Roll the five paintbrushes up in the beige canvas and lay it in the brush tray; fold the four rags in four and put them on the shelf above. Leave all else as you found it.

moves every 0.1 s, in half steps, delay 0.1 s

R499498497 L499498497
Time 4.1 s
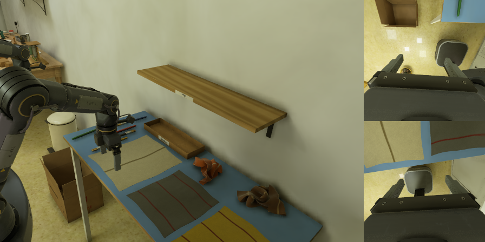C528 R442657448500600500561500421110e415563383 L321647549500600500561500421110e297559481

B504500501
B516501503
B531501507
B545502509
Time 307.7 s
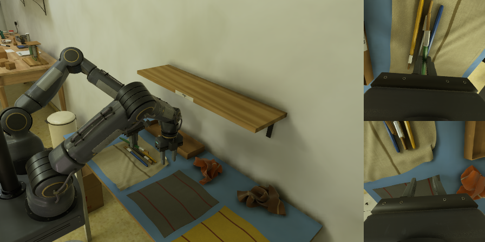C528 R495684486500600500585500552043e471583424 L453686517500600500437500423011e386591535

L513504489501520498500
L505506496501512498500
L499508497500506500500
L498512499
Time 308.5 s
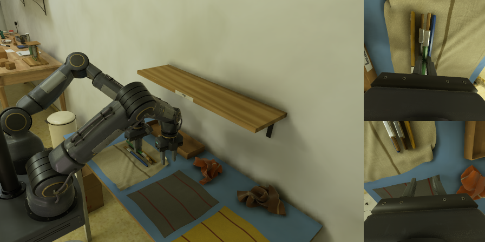C528 R495684486500600500585500552043e471583424 L457691514500600500425500434011e391595534

L498512499
hold
hold
hold
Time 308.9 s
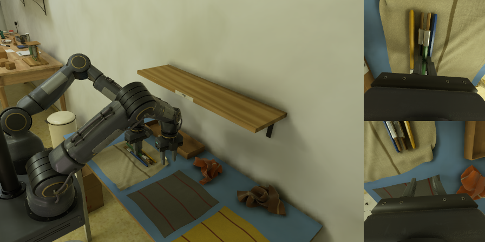C528 R495684486500600500585500552043e471583424 L457694514500600500425500434011e392596534

L498498499500500500510
L498498499500500500508
hold
hold
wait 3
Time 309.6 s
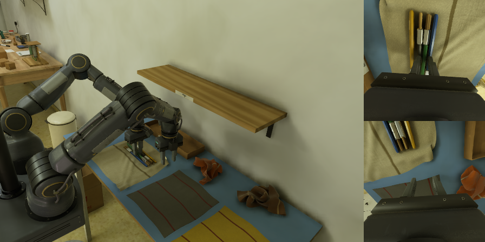C528 R495684486500600500585500552043e471583424 L457694514500600500425500434019e392596534

hold
L498480499e493498505
L498462499
L497458501
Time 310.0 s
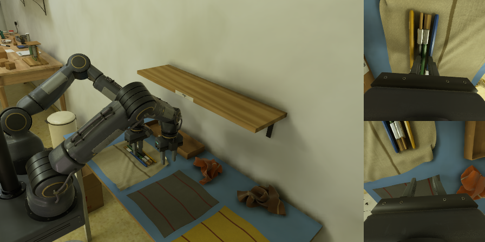C528 R495684486500600500585500552043e471583424 L457693514500600500425500434019e392596535

L497468501500498500500
L490480506500484500500
L479488513500470500503
L465492526500462500500
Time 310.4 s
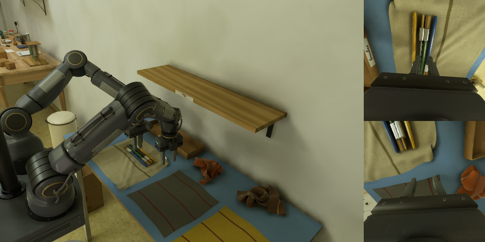C528 R495684486500600500585500552043e471583424 L456686514500600500428500430019e389592534

L449494538500460500505
L436496549500462500500
L426494555500462500500
L420496561500460500500
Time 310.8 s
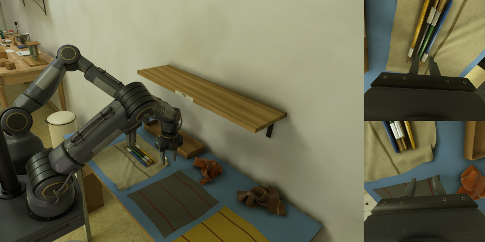C528 R495684486500600500585500552043e471583424 L447685522500600500451500413024e380587536

L416496563500460500504e428476517
L417496561500462500500
L420498561500462500500
L425498556500460500500
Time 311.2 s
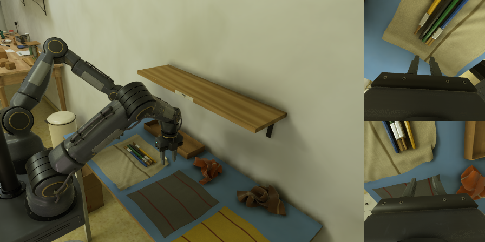C528 R495684487500600500585500552043e471583424 L430684535500600500478500402028e365581539

L429500552500460500500
L428502554500460500500
L424504558499462502500
L421504559500462500500
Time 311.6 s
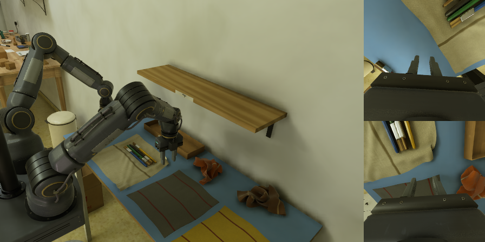C528 R495684487500600500585500552043e471583424 L414685547501600500507500400028e353577538

L418508560500460500500
L421510559500460500500
L425510556500460500500
L436512549502462501500e470506504
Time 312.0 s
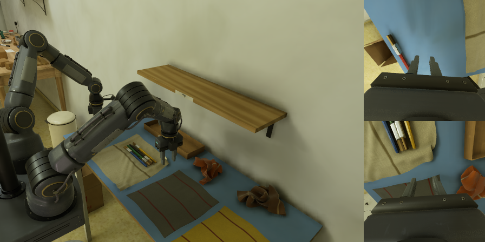C528 R495684487500600500585500552043e471583424 L398686560501600500535500406028e344575538

L445512540502462501500
L462514527500462500500
L473514519500462500500
L487516507500476500500
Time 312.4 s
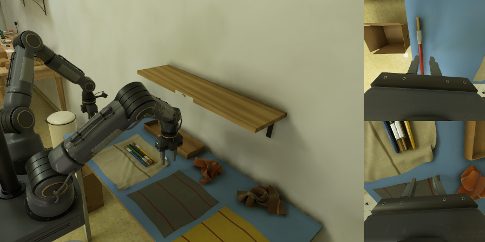C528 R495684487500600500585500552043e471584424 L386689569500600500560500420028e339576538

L496516500
L499518497
L501520498
L501524498
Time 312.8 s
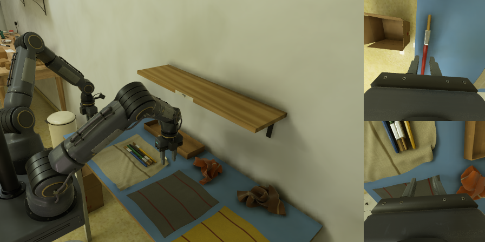C528 R495684487500600500585500552043e471583424 L385693570500600500569500427028e340577540

L498524499
L498514499
hold
hold
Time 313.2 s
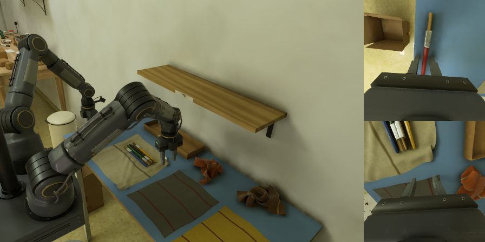C528 R495684487500600500585500552043e471583424 L385698570500600500568500427028e342579542

L499500497500500500472
hold
hold
hold
hold
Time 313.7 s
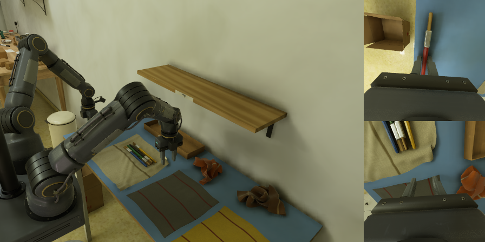C528 R495684487500600500585500552043e471583424 L385698570500600500568500427011e342579542

hold
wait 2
L497482496
L496466495
L496460495
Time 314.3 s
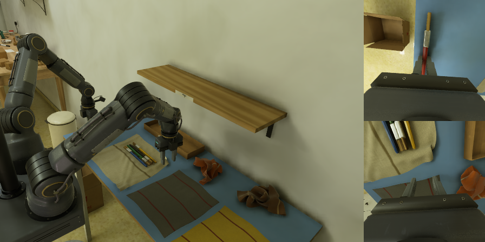C528 R495684487500600500585500552043e471584424 L384695570500600500569500427011e341579541

L497464496500502500500
L502474497500510500500
L506482494500520500500
L517486486500530500500
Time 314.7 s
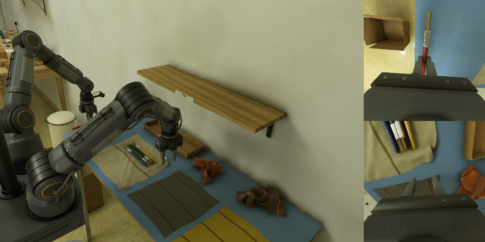C528 R495684487500600500585500552043e471583424 L384689569500600500565500424011e339575538

L529490477500538500500
L543492469500540500500
L551492462500538500500
L559492455500538500500
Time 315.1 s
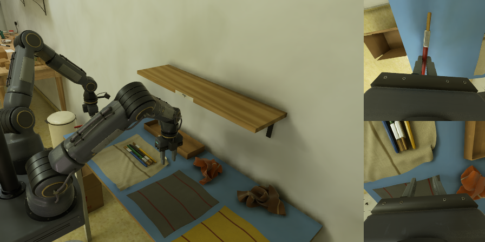C528 R495684487500600500585500552043e471584424 L392687564500600500542500409011e340575537

L567492450500540500500
L573494447500540500500
L573496447500540500500e542516515
L572496449501540498500
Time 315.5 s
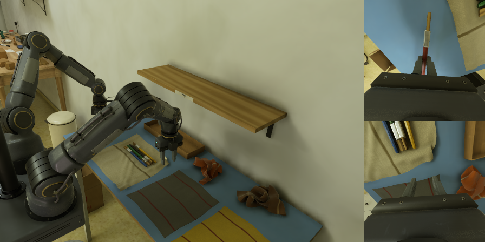C528 R495684487500600500585500552043e471583424 L406686554500600500514500401011e348576538

L572496449501540498500
L569496451500538500500
L564498456500536500500
L563498457501534498500
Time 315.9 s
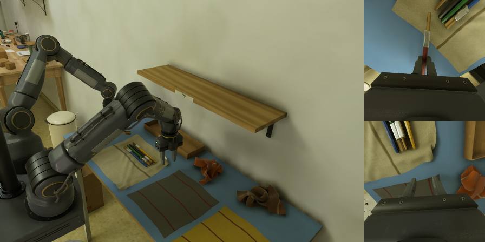C528 R495684487500600500585500552043e471583424 L421686544500600500485500401011e357579540

L560498458501528498500
L564498456500526500500
L569500454500526500500
L570500452500526500500e559532497
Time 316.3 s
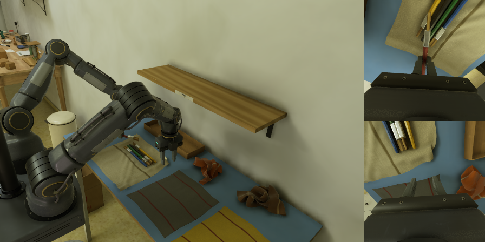C528 R495684487500600500585500552043e471583424 L435686535500600500464500407011e368583540

L569500454501526498500
L567500455499526497500
L563500457500526500500
L557500461500526500500
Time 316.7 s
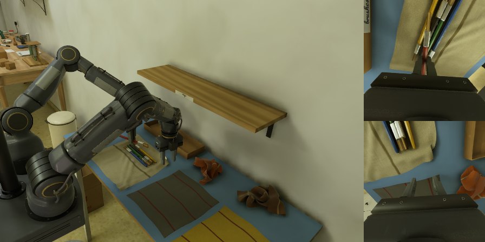C528 R495684487500600500585500552043e471583424 L450686525500600500447500415011e380589538

L548500467501526498500
L539502476501526498500
L529502482500526500500
L516502488498520499500
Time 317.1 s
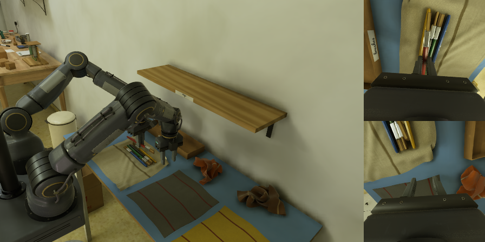C528 R495684486500600500585500552043e471583424 L460687519500600500431500427011e390594535

L506504494498514499500
L499508497
L498512499
L498516499
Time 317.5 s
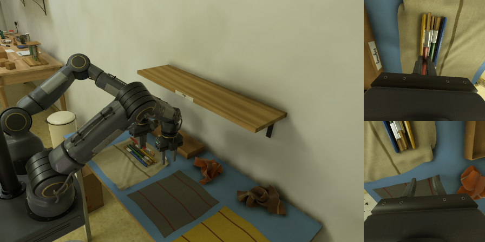C528 R495684487500600500585500552043e471583424 L462688518500600500425500434011e392596535

L497520501
L497522501
L498520499
L498512499
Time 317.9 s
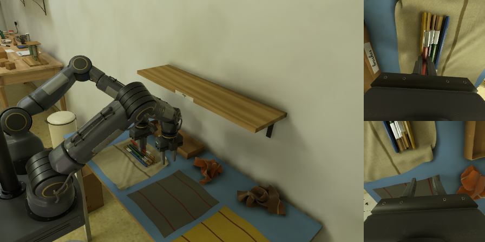C528 R495684486500600500585500552043e471583424 L462693518500600500425500434011e393598535

L498504499
L497502498502502501500
hold
hold
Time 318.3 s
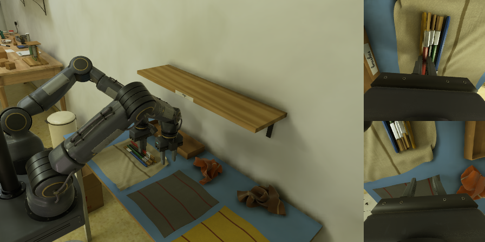C528 R495684487500600500585500552043e471583424 L462693518500600500425500434011e394599535

L497502501500500500510
L497502501500500500508
hold
hold
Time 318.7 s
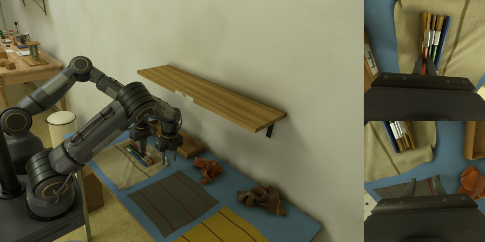C528 R495684486500600500585500552043e471583424 L462694518501600499425500434017e394599535

L498498499502500501500
hold
hold
hold
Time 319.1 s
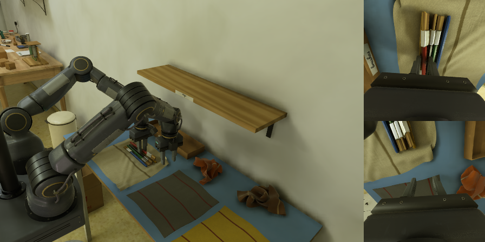C528 R495684486500600500585500552043e471583424 L462694518500600500425500434019e394599535

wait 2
L498480499
L496462500
L495458502e486486504
R498498499500502500500 L495468502500498500500
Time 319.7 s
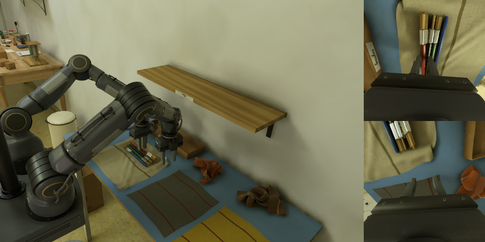C528 R495684487500600500585500552043e471583424 L462690518500600500425500434019e393597535

R498500499500512500500 L495482504500486500500
R497500501500522500500 L495492504499474497504
R496498503503530499500 L493498508499466497500
R496498507503534499500 L494498510501462498506
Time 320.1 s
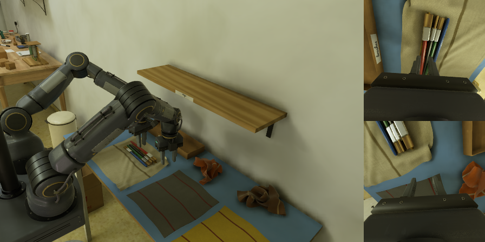C528 R495684487500600500591500542043e471583425 L461686519501600500434501425019e391595535

R496500507503536499500 L495498513501460498500
R494502510503534499500 L495500513499462497500
R493500512502534501500 L493500517498462499500
R492502514502534501500 L491500520498462499504
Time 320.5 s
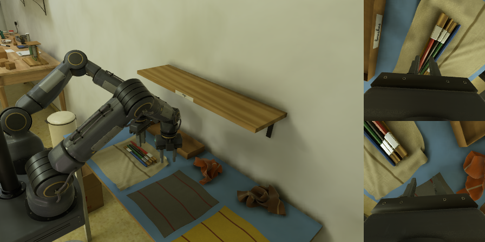C528 R494684489501600502598499518043e469582426 L460686522502600500458501409025e390592534

R493502517501534498500 L492500523501460498500
R490502517501534498500 L492500523501462498500
R489502519503534499500 L493500524499462497500
R491504520503534499500 L492502530499462497505e491502509
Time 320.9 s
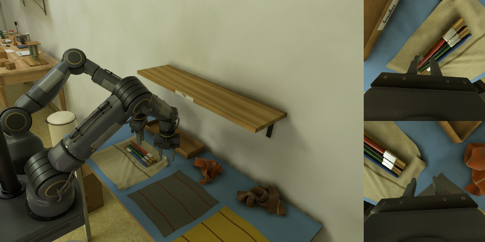C528 R493685492501600503600499492043e467582430 L459686527503600501486501401029e388591534

R491504525503536499500 L491502532501460498500e491502509
R490504526502536501500 L490502534501460498500
R486504529502534501500 L489502535501460498500
R489504528501534498500e494510527 L490504538499462497504
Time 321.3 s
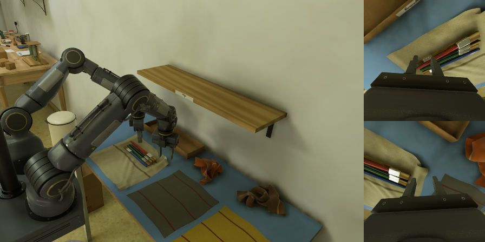C528 R491686498502600504594499466043e465582435 L457687534504600502515502401034e386590535

R487504532503534499500 L489506540499462497500
R487506532503534499500 L489506540501462498500
R486506533503534499500 L488506542501462498500
R485506535503534499500 L489506544499462497505
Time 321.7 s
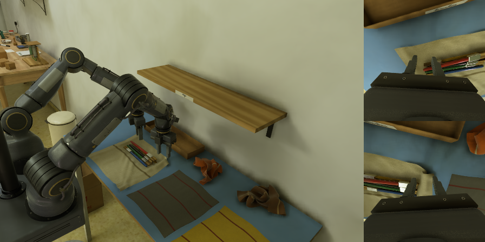C528 R489687504504600505584499446043e463584441 L456688542505600503539501408038e385590536

R486506538502534501500 L488508550499460497500
R485506535502532501500 L489510544500464500500
R490504522501520498500 L493506528500476500500
R496500507501508498500
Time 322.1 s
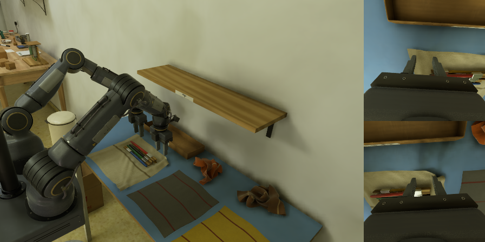C528 R486689513505600505567500426043e460586448 L453690552505600504565500424043e384591538

L498498499
hold
hold
hold
R499518502 L498514499
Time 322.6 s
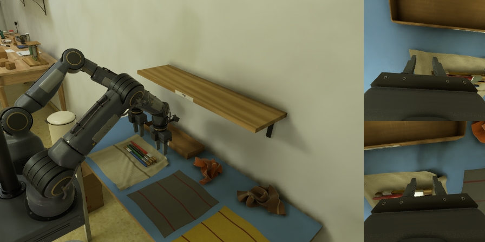C528 R486689513505600505566500425043e459586449 L453690553505600504566500425043e384591538

R503534504 L500530500
R504538505 L502534501
R503530504 L503526499
R499522502 L501518498
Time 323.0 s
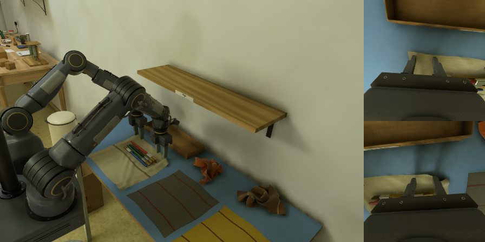C528 R486695514505600505566500425043e460590452 L453695553505600504566500425043e385594539

R500512500 L500510500
R500506500500500500497 L498508499500500500497
L498508499500500500490
L498508499500500500490
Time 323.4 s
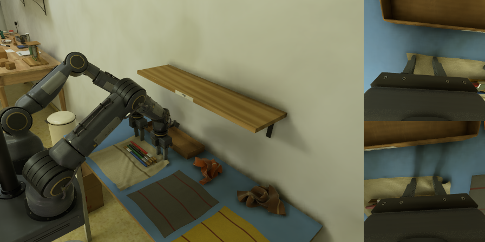C528 R487697514505600505566500425043e461591453 L454697553505600505566500425043e386595539

R498506499500500500490 L498508499500500500490
L498508499500500500490
R497506496 L498508499500500500503
hold
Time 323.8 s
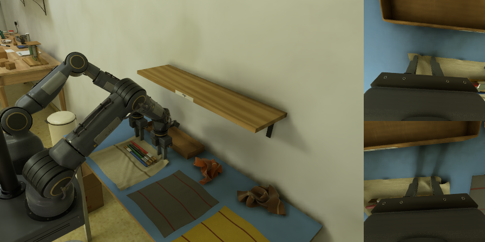C528 R487697514505600505566500425033e461592453 L454697553505600505566500425033e387595539

R497506496500500500496 L497508498500500500496
hold
hold
hold
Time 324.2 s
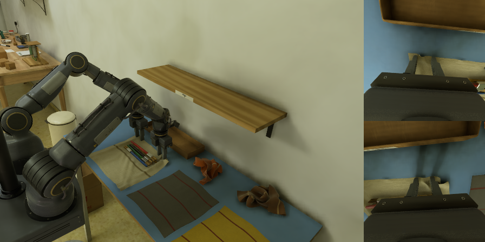C528 R487697514505600505566500425030e461591453 L454697553505600505566500425036e387595539

L494508499500500500493
hold
R497506496500500500492 L496508500500500500493
L494508499
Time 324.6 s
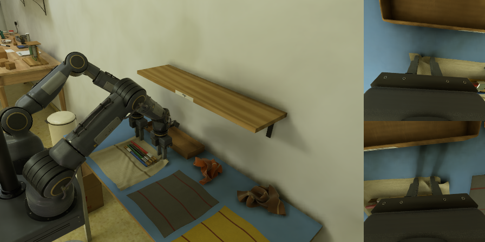C528 R486697514505600505566500425030e461591453 L454697553505600505566500425029e387595539

hold
hold
hold
R498506495
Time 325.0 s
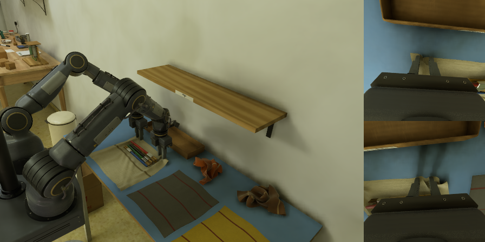C528 R486697514506600505566500425023e461591453 L454697553506600505566500425023e386595539

R498506495499500502494 L494508499499500502494
hold
R496506495
hold
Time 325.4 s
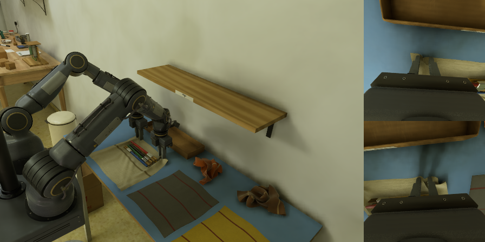C528 R487697514505600505566500425017e461591453 L454697553505600505566500425023e386595539

hold
hold
R497506496500500500495 L495508497500500500493
hold
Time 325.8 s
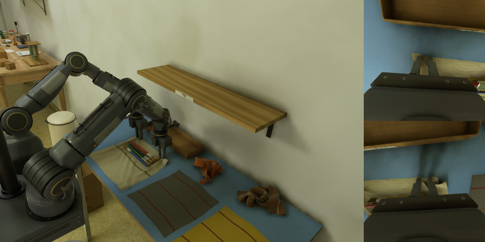C528 R486697514505600505566500425017e461591453 L454697553505600505566500425018e386595539

hold
hold
R497506496500500500494 L495508497500500500494
R496506495500500500494 L495508497500500500494
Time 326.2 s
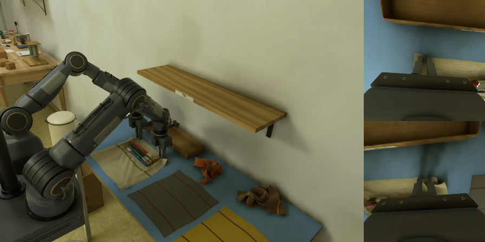C528 R486697514505600505566500425013e461591453 L454697553506600505566500425012e386595539

hold
hold
hold
hold
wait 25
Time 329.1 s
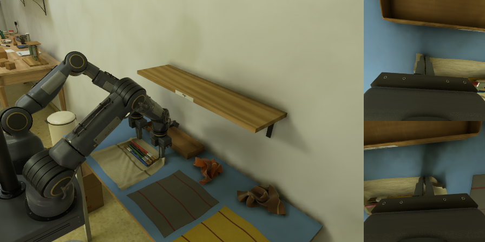C528 R486697514505600506566501425005e461591453 L454697553506600505566500425003e386595539

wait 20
L494508499
hold
hold
R497492494502500497500 L492494498504500497500
R496478491507500492500 L490482497508500493500
R496468491510500487500 L491472495510500490500
R494468490510500487500 L491468495511500488500
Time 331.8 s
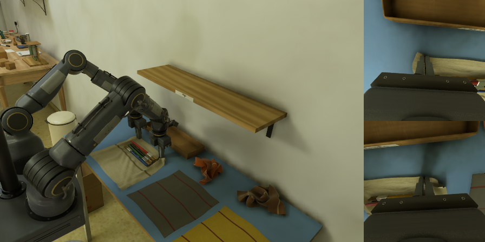C528 R485695514508599508566501425004e459588451 L453696552509599507566500425003e385592538

R492468489510500487500 L490470494512500486500e477466487
R492468486512500486500 L487470490512500486500
R486468483514500483500 L482470487515500485500
R482470479514502483495 L477472485516500484500
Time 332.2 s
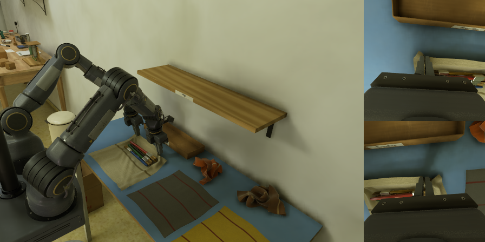C528 R484689512517597516567501425004e454580447 L451690551518597515566499425003e379584534

R479476477513502482500 L474476481516500484500
R479482477513502480500 L472482480516500484500
R479492477515500481500 L472492480518500485500
R479498477514500483500 L474498481518500485500e519466430
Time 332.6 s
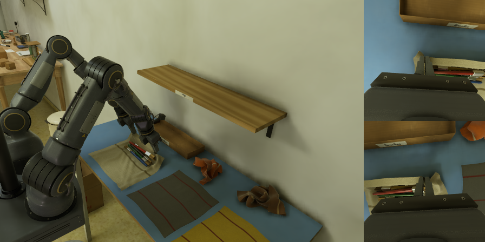C528 R480685509528593525566500425004e442571445 L448685547529593524566499425003e376574525

R480502478511500485500 L476500482515500485500e523474430
R483502481510502487500 L474502485510498490500e519484449
R487502481510502487500 L476504486509498491500e507494479
R486504481510502487500 L477508485512498491500e492504518
